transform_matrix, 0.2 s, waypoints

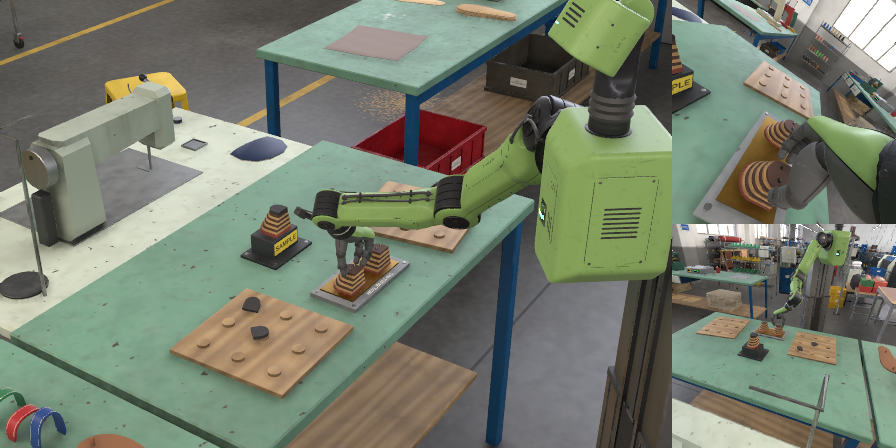R 390 -582 77, 1 -1 -100, -66 -75 0, 42, tips 15 17 125, 24 73 125, 6 75 126, -10 42 56. Base. Camera 537 1344 1283, -5 -87 -49, -100 6 -1
matrix: 0.749 -0.662 0.012 0.390 -0.662 -0.749 -0.008 -0.582 0.014 -0.002 -1.000 0.077; gripper: 0.042; thumb: 0.015 0.017 0.125; index: 0.024 0.073 0.125; middle: 0.006 0.075 0.126; ring: -0.010 0.042 0.056
base: 0.000 0.000 0.000

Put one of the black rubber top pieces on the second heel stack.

matrix: 0.749 -0.662 0.014 0.392 -0.662 -0.749 -0.001 -0.582 0.011 -0.008 -1.000 0.088; gripper: 0.050; thumb: 0.015 0.014 0.125; index: 0.023 0.079 0.125; middle: 0.006 0.080 0.125; ring: -0.010 0.041 0.062
base: 0.000 0.000 -0.001
